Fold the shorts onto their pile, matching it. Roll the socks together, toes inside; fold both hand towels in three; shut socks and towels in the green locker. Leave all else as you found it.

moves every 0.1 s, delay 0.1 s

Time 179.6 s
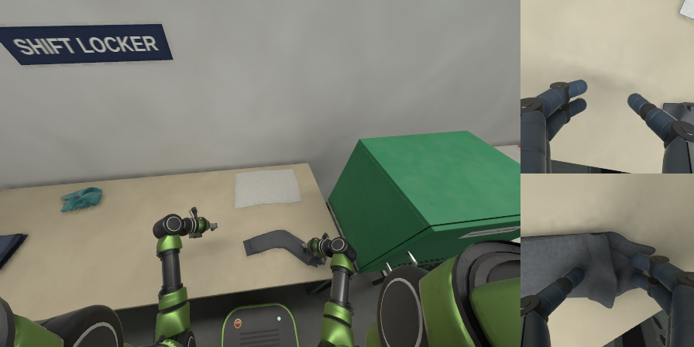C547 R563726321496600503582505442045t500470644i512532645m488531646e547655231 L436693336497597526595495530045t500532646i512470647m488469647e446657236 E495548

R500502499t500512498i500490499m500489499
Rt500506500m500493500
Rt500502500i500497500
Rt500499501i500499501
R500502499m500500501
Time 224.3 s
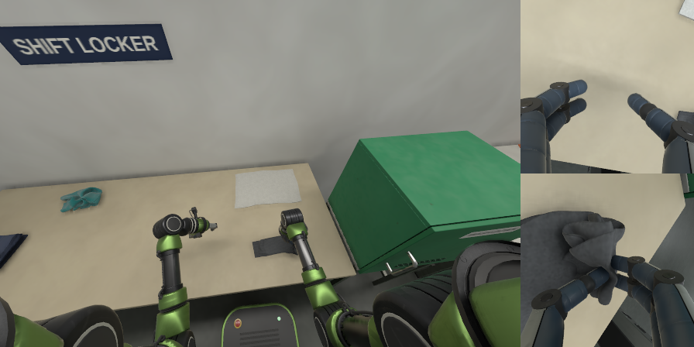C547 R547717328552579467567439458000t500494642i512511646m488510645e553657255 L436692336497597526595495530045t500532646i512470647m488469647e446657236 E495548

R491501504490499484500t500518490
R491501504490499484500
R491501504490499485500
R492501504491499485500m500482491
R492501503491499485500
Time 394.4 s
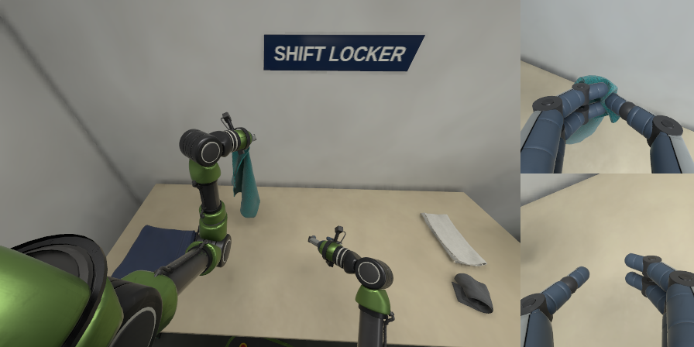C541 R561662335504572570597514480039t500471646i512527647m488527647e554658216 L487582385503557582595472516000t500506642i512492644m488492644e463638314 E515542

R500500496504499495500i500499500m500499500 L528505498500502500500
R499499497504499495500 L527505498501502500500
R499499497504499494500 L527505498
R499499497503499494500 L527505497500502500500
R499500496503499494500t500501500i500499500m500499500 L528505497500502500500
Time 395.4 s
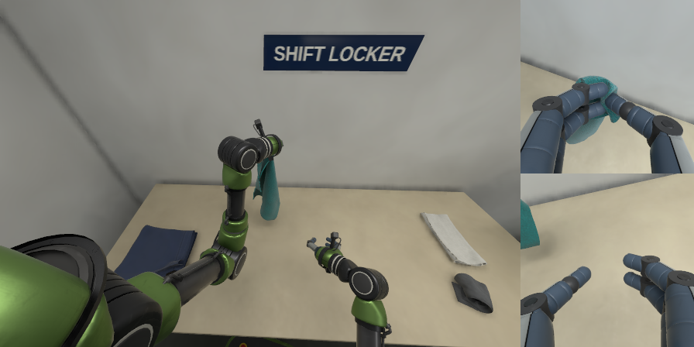C541 R560662334513563577599501483035t500473646i512526647m488526647e553657209 L510587385507558581595472511000t500506642i512492644m488492644e475639308 E515542

R492501501504501498500 L526509497501502500500
R490502503504502499500 L525510496501502500500
R489501504505502499500 L525510496500502500500
R488502505505501499500 L525512496500502500500
R487502505505501499500 L525512496500502500500
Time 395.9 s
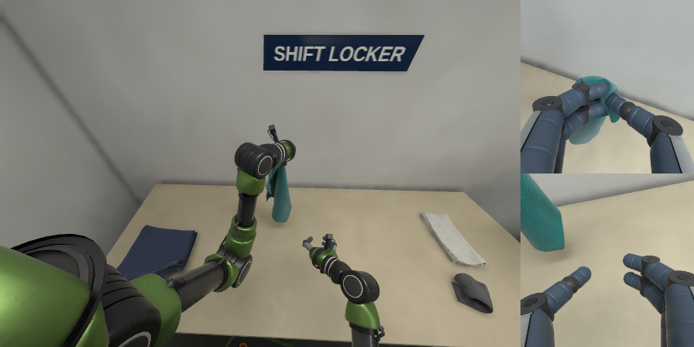C541 R557663336516557580598499481035t500473646i512526647m488526647e555656205 L521591384509557581596472509000t500506642i512492644m488492644e479641304 E515542

R486502505504501499500 L525512495
R486501505504502499500 L525512495500502499500
R487502506504502499500 L525512495
R487502506505502499500 L524512496500502500500
R487502506 L524512496500502500500
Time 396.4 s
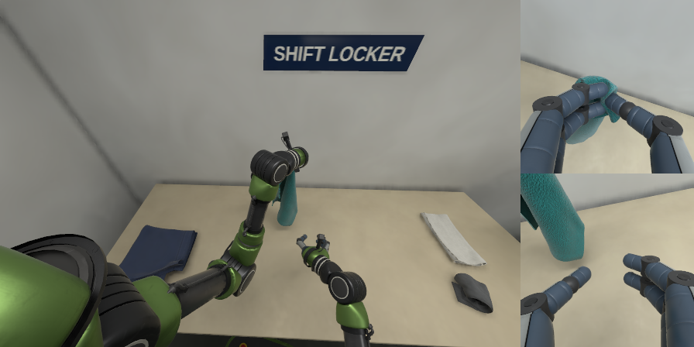C541 R551664338519552583598499479035t500473646i512526647m488526647e557656205 L531597382511558581596472507000t500506642i512492644m488492644e482643299 E515542

R487502506504501499500 L523512496501502500500
R487501506504501499500 L521512496501502500500
R487501505505502499500 L519511496501502500500
R488500504505501500500 L516511497
R489501503504501500500 L513511497
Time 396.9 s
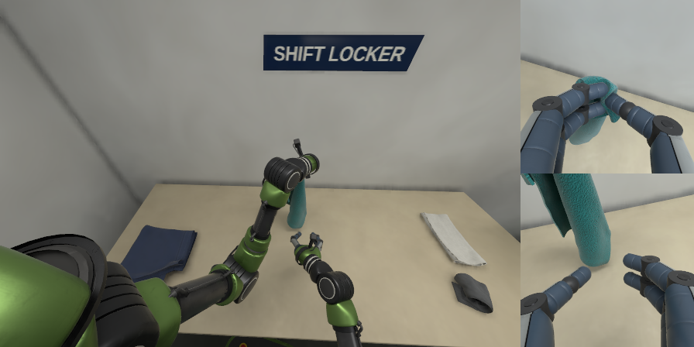C541 R546664341521547586597500476035t500473646i512526647m488526647e560656205 L540602381513557581596472504000t500506642i512492644m488492644e483644296 E515542

R491501503503500499500 L509510498
R491500503503500499500 L506510498
R491499504503500499500 L504510499
R492499503503500499500 L503510499
R492500503503500499500 L503509499
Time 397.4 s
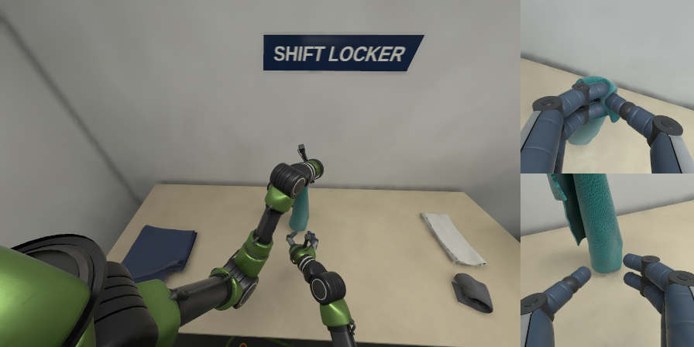C541 R543665343522543588597500476035t500473646i512526647m488526647e561656206 L544606381513557581596472504000t500506642i512492644m488492644e483645293 E515542

R492500502503499499500 L503509498
R494500502
hold
hold
R499499499
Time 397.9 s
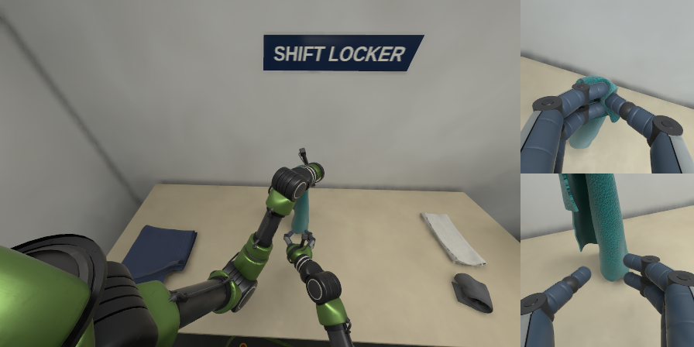C541 R541665344522540589597499477035t500473646i512526647m488526647e561656206 L545609381513557581596472504000t500506642i512492644m488492644e482646292 E515542

hold
hold
hold
hold
R498500499
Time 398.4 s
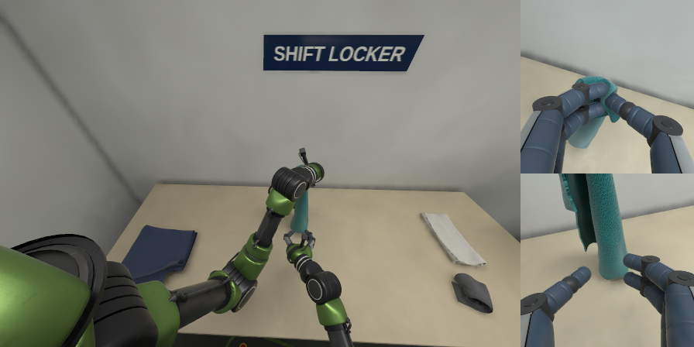C541 R541665344521540589597499477035t500473646i512526647m488526647e561656206 L544609381513557581596472504000t500506642i512492644m488492644e482646292 E515542

L498499500
hold
hold
hold
hold
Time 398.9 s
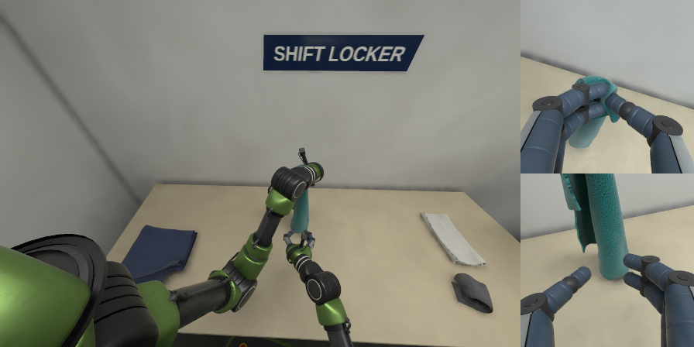C541 R541665344521541589597499477035t500473646i512526647m488526647e562656206 L544609381513557581596472504000t500506642i512492644m488492644e482646292 E515542

L500499498
hold
hold
L499499499
hold
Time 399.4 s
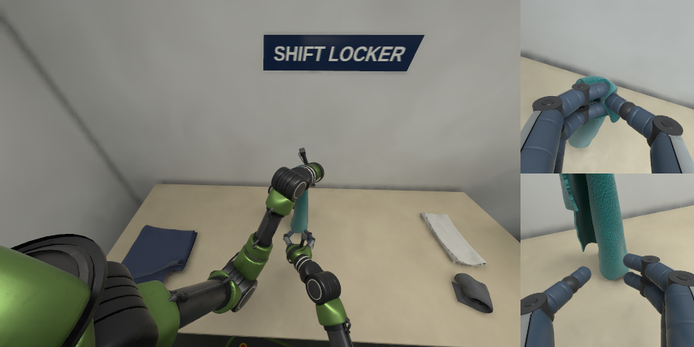C541 R541665344521541589597499477035t500473646i512526647m488526647e562656206 L544609381513557581596472504000t500506642i512492644m488492644e482646292 E515542

hold
hold
hold
hold
hold
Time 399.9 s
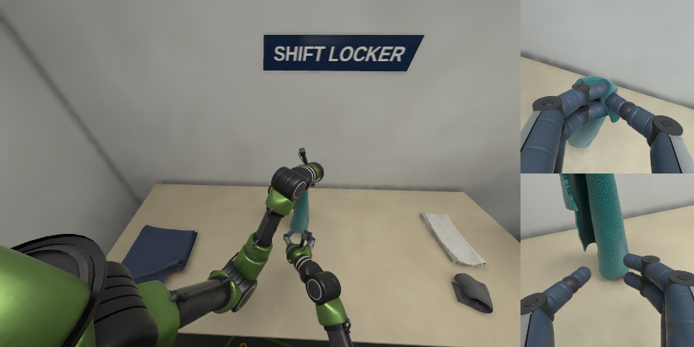C541 R541665344521541589597499477035t500473646i512526647m488526647e562656206 L544609381513557581596472504000t500506642i512492644m488492644e482646292 E515542

hold
hold
hold
hold
hold
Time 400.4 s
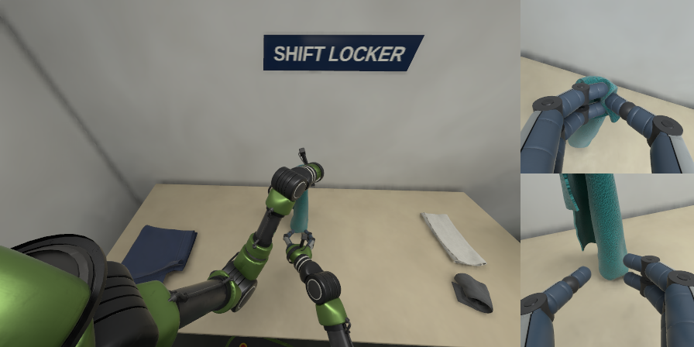C541 R541665344521541589597499477035t500473646i512526647m488526647e562656206 L544609381513557581596472504000t500506642i512492644m488492644e482646292 E515542

hold
hold
hold
hold
hold
hold
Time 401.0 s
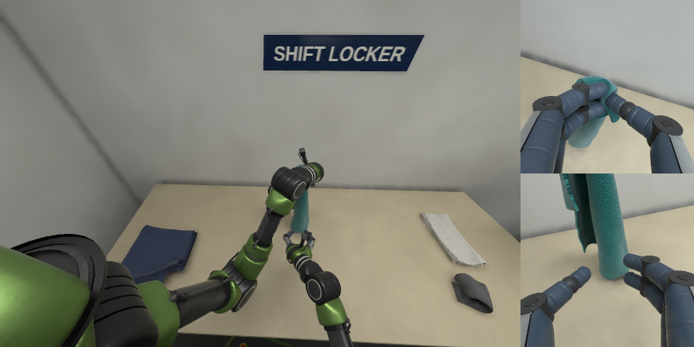C541 R541665344521541589597499477035t500473646i512526647m488526647e562656206 L544609381513557581596472504000t500506642i512492644m488492644e482646292 E515542

hold
hold
hold
hold
hold
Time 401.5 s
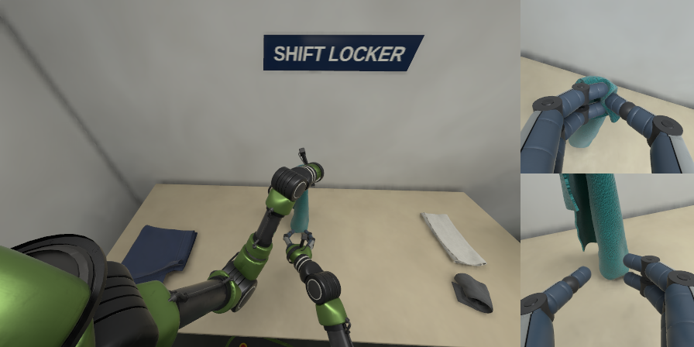C541 R541665344521541589597499477035t500473646i512526647m488526647e562656206 L544609381513557581596472504000t500506642i512492644m488492644e482646292 E515542

hold
hold
hold
hold
hold
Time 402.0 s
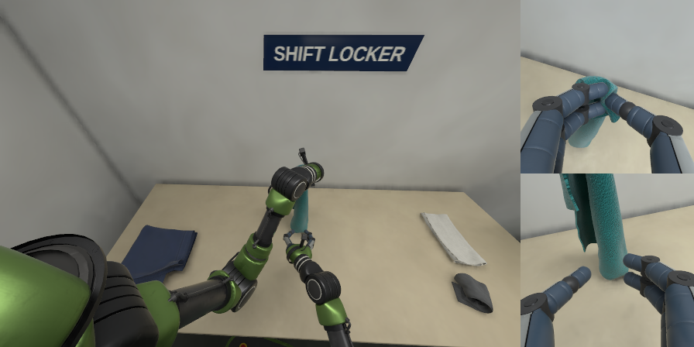C541 R541665344521541589597499477035t500473646i512526647m488526647e562656206 L544609381513557581596472504000t500506642i512492644m488492644e482646292 E515542

hold
hold
hold
hold
hold
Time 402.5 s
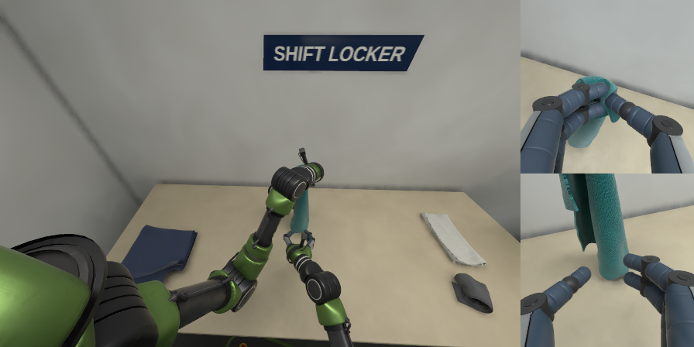C541 R541665344521541589597499477035t500473646i512526647m488526647e562656206 L544609381513557581596472504000t500506642i512492644m488492644e482646292 E515542

hold
hold
hold
hold
hold
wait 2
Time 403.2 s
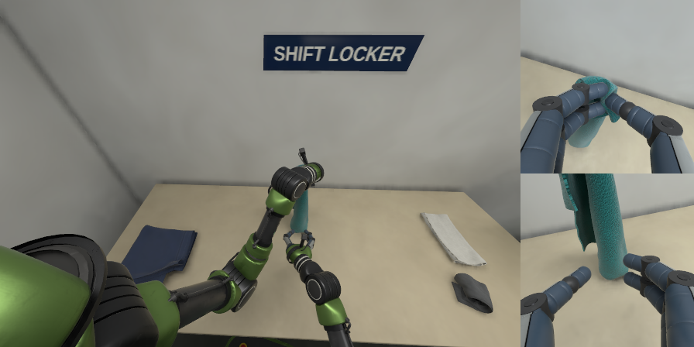C541 R541665344521541589597499477035t500473646i512526647m488526647e562656206 L544609381513557581596472504000t500506642i512492644m488492644e482646292 E515542

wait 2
R499499500501501500500
R496499506504502499500
R491499512507504498500
R488499518509506497500
R486498520510506497500
R486498520510506497500
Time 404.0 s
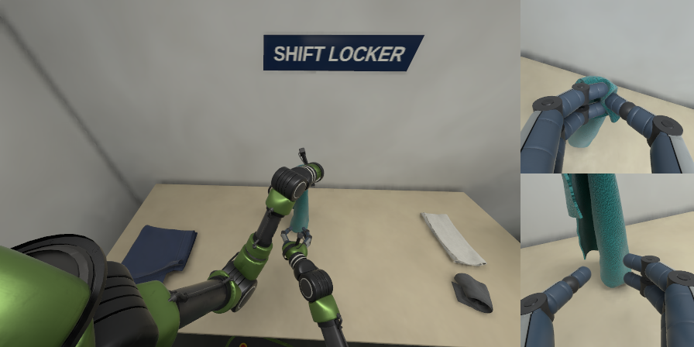C541 R538665349528532591596499471035t500473646i512526647m488526647e562657211 L544609381513557581596472504000t500506642i512492644m488492644e482646292 E515542

R486498520510506497500
R486498520510506497500
R487498519510505497500
R490498513507504498500
R494499506504502499500
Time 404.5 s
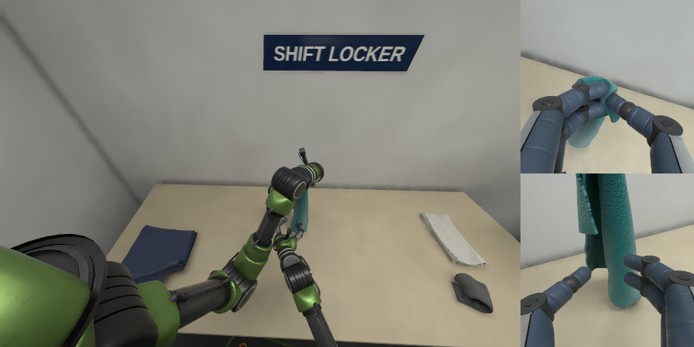C541 R533664357536518591593500463035t500473646i512526647m488526647e561659219 L544609381513557581596472504000t500506642i512492644m488492644e482646292 E515542

hold
hold
hold
hold
R501497503500496500500t500501500i500499500m500499500
R503495506500492500500
